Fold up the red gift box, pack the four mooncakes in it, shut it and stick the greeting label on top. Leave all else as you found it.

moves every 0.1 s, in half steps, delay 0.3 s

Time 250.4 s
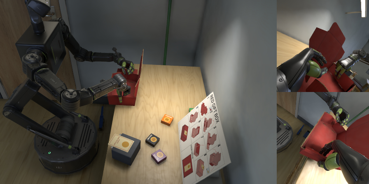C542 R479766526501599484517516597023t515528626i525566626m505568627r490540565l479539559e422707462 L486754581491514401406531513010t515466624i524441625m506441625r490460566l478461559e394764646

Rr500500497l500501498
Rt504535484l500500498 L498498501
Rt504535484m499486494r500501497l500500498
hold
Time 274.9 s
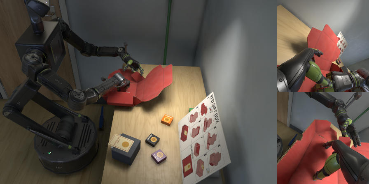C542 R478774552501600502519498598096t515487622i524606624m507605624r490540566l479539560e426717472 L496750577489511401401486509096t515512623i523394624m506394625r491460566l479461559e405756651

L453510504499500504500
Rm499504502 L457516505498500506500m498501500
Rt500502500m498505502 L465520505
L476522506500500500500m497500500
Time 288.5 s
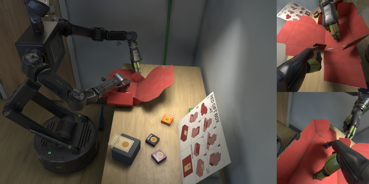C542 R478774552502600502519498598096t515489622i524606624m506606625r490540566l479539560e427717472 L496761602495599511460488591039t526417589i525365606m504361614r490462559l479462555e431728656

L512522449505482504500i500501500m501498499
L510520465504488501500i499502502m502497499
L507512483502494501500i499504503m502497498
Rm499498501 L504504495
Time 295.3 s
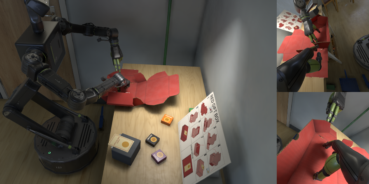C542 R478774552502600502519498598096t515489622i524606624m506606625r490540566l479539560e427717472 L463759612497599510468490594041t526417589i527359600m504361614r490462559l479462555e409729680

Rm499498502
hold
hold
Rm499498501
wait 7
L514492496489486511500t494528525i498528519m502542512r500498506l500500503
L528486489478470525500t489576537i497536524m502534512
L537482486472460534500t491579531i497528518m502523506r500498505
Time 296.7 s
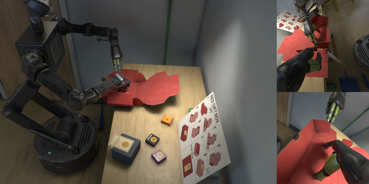C542 R478774552502600502519498598096t515489622i524606624m506607625r490540566l479539560e427717472 L463759612497599510468490594041t526417589i527359600m504361614r490462559l479462555e409729680

L542480485467454536500t495560511i499512506m501504500r500499502l500500501
L544480483464452538500t498534498i499506503l500499501e510508486
L542484483466452538500
L545486481464452538500l500499501
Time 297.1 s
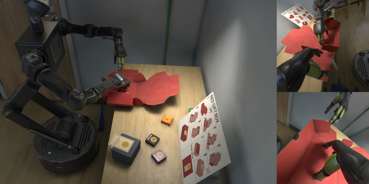C542 R478774552502600502519498598096t515489622i524606624m506607625r490540566l479539560e427717472 L469756609478597490448497585079t516487627i524391623m506394625r490460565l479462558e411731677

L550492479461454535500l500499501
L558502473456456531500
L565510466452458530500
L568514463450458530500
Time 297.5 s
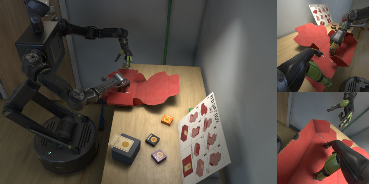C542 R478774552502600502519498598096t515489622i524606624m506607625r490540566l479539560e427717472 L478752603462580453421499562096t515510624i524396625m507396625r490460566l478461559e413734674

L569516461451458528500
L567516461451458526500
L565516462454460524500
L550514468464468519500
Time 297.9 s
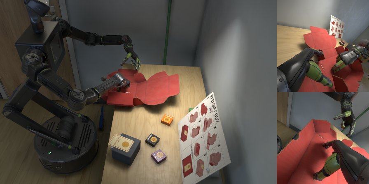C542 R478774552502600502519498598096t515489622i524606624m506606625r490540566l479539560e427717472 L492753595468547418406496534096t515510624i524396625m507396625r490460566l478461559e414742665

Rm499497502 L534508476473478513500
L518504488486488506500
hold
hold
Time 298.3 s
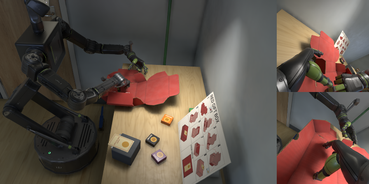C542 R478774552501600502519498598096t515489622i524606624m506607625r490540566l479539560e427717472 L505754587486514402402487512096t515510624i524396625m507396625r490460566l478461559e414750652

hold
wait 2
L499500483t500502499i500498499m500498500
L493500465
L488500453
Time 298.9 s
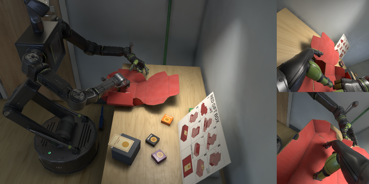C542 R478774552502600502519498598096t515489622i524606624m506607625r490540566l479539560e427717472 L507755586489510401401486509096t515510624i524396625m507396625r490460566l478461559e414752650

L483500456t500501500i500499500
L475498470
L466494486
L461488497e473504530
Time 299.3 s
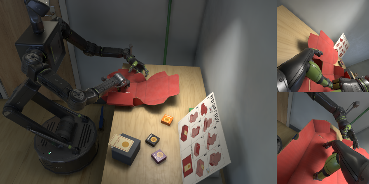C542 R478774552502600502519498598096t515489622i524606624m506607625r490540566l479539560e427717472 L505755578489510401401486509096t515512623i524394624m507394625r490460566l478461559e413754647

L458486503
L457488505m499500500
L457490507
L455498506
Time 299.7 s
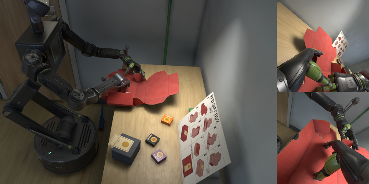C542 R478774552502600502519498598096t515489622i524606624m506607625r490540566l479539560e427717472 L498754575489511401401486509096t515512623i524394624m507393625r490460566l478461559e408755651

L455504504
L459510505499500504500
L462516504500500506500
Rm498497501 L470520504499500502500m498501501
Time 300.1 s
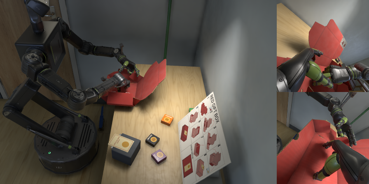C542 R478774552502600502519498598096t515489622i524606624m506607625r490540566l479539560e427717472 L487752577489511401401486509096t515512623i524394624m507393625r490460566l478461559e399756658

L481520503499500498500
L491518502500500494500m497501500
Rm499497502 L498514499498500491500
L502512499m496499500
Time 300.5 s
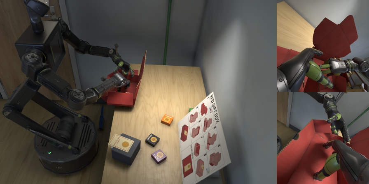C542 R478774552502600502519498598096t515489622i524606624m506607625r490540566l479539560e427717472 L480754577490511401401485509096t515512623i524394624m508394625r490460566l478461559e394757661

L504508499500500500500m496499500
Rt502503500 L504508501m496499500
Lm496499499
Lm496498499
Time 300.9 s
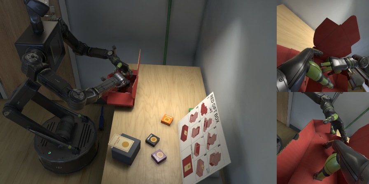C542 R478774552502600502519498598096t515489622i524606624m506607625r490540566l479539560e427717472 L479756577490510401401492509096t515512623i524394624m508395626r490460566l478461559e391759659

Rm500496503
Lt499500500m496498500
hold
Lm495498500
Rm499495502
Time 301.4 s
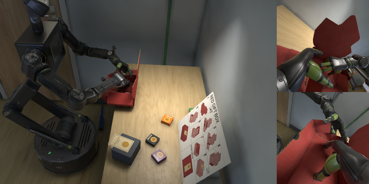C542 R478774552502600502519498598096t515490622i524606624m506607625r490540566l479539560e427717472 L479756577491511401401493509096t516512623i524394624m507395625r490460566l478461559e391759659

hold
Lt499500500m496498499
Rt502502501m499495501
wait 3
Rm500496502
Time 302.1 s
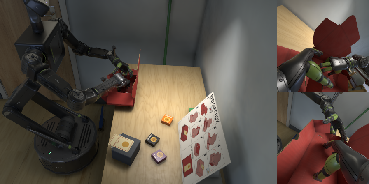C542 R478774552502600502519498598096t515489622i524606624m506606625r490540566l479539560e427717472 L479756577491511401401493509096t515512623i524394624m506394625r490460566l478461559e391759659

hold
hold
Lt498500500
hold
hold
Lm496498500
Lt499500500
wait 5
Lt500497501i500503501m498503500
Rt503503500 L506510500t500489501i500512501m499512500
L508510500501502502500t500488501m500511500
L510508501t500487500i500511500m499511500
L508508500501500502500t499489500i500511500m499512500
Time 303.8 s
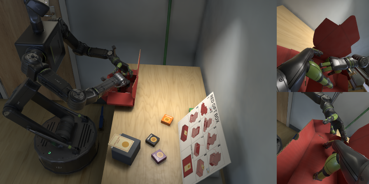C542 R478774552502600502519498598096t515489622i524606624m506606625r490540566l479539560e427717472 L479756577491511401401493509096t515511623i524396625m507396626r490460566l478461559e391759659

L508508500t499487500i500512500m499512500
L508508500501500502500t499485500i500511500m498512500
L506506500t498488500i500511500m498512500
L506506500502500501500t499490500i500512500m499512500
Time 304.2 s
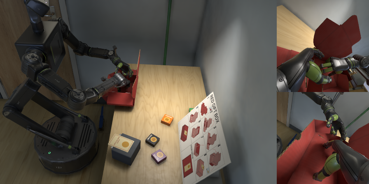C542 R478774552502600502519498598096t516489622i524606624m507607625r490540566l479539560e427717472 L480756578490512401401493509067t516494624i524413626m508411625r490460566l478461559e392759658

L506506500t499491500i500513500m499513500
Rm499495502 L506506500502500501500t499491500i500513500m499513500
L506506500501500498500t499490500i500511500m499513500
L506508500t500489500m499507500
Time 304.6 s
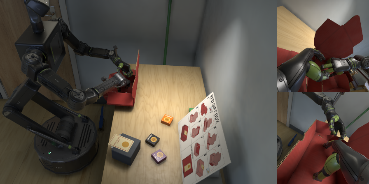C542 R478774552502600502519498598096t516489622i524606624m507607625r490540566l479539560e427717472 L481757578491513401401493509042t516481625i524426626m507422626r490460566l478461559e393758658

Rm498495503 L504508499499500498500t500495499m499507499
L504506499499500496500t500495500m499505499
L506506500501500496500t500491497i499506498m499507497r500500499
Rt502502501 L506508500501500498500t501482493i498510496m499510495r500500497l501500497
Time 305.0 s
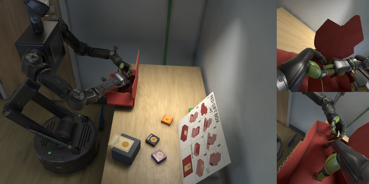C542 R478774552502600502519498598096t516489622i524606624m507607625r490540566l479539560e427717472 L482757578491514401400495508015t516469625i524440626m507436626r490460566l478461559e394759657

L506508500499500498500t501481492i499510496m499511495
Rm499495502 L506508500499500496500t500491497i500504499m500506498r500500497
L506508500500500494500t500497499i500502499m500502500r500500497l501500498
Rm499496501 L506508500498500493500t500499500i499501500m500500501l500500498
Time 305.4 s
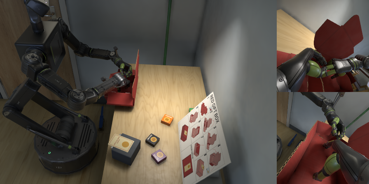C542 R478774552502600502519497598096t516490622i524606624m506606626r490540566l479539560e426717472 L483757578492515401400499508000t516459622i523446624m506442624r490460565l479461559e394759656

L504508499498500491500t500501501i499500500m500499501r500500497l500500498
L504508499499500489500t499503501i500499500m500498501r500500497l500500498
L506510500499500489500t499504501i500499500m500497501r499499498l500499498
L507512498499500487500t499505502i501498501
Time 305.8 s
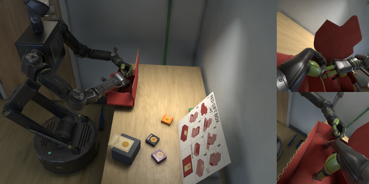C542 R478774552502600502519498598096t516489622i524606624m506606626r490540566l479539560e427717472 L484758578492514401400505508000t516456621i523446624m506446623r491460561l479460555e393761652

Rt502502500 L507512498499500487500t499506502m500497502r499498501l500499501
L504514499497500487500t498506502r500499502l500500502
Rm499496501 L504514499497500489500i500499500r500500503l501501503
L505516497498500491500m499498500r500500503
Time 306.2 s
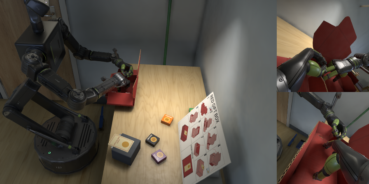C542 R478774552502600502519498598096t516489622i524606624m506606625r490540566l479539560e427717472 L485758578494514401401515509000t517458622i523443625m507445623r490460558l478459553e393763648

Rm499496502 L503516497498500491500t497505501r500500503l501501502
L501516498500500494500i500499500r500500502l500500502
L501518498499500496500r500500502
Rt502502501 L499518498499500496500t497506501l500500501
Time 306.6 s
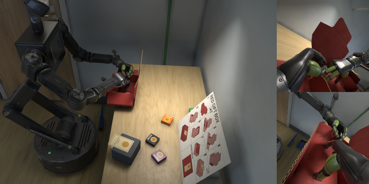C542 R478774552502600501519498598096t516489622i524606624m506606625r490540566l479539560e427717473 L486759578495514401403524509001t518459623i524442625m507442625r490459562l479460556e393764644

L499516498499500498500
L497516497498498499500
L497516497499498498500t497507502l500500501
L497516495499500498500r500500501
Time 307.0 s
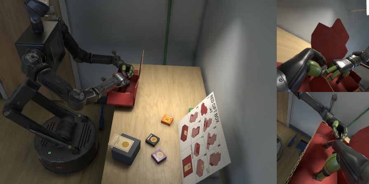C542 R478774552502600502519498598096t516489622i524606624m506606625r490540566l479539560e427717472 L487759578495514401405529509001t518458622i524442625m506441625r490459564l479460558e393764643

Rm499497502 L497516495497500497500
L497518495
L495520495
L495522496
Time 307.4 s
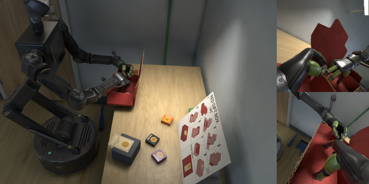C542 R478774552502600502519498598096t516489622i524606624m506606625r490540566l479539560e427717472 L487759578495514401406532509001t518458623i524442625m506441625r490459565l478461559e393765642

hold
L495522496
Rm499497502
hold
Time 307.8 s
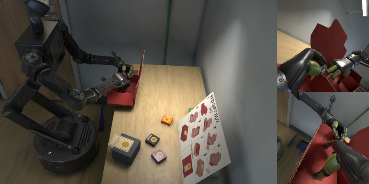C542 R478774552502600502519498598096t516489622i524606624m506606625r490540566l479539560e427717472 L487760578496514401406533509000t518456622i524442625m507441625r490459565l478460559e393765641

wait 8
Rm499498502
hold
hold
hold
hold
hold
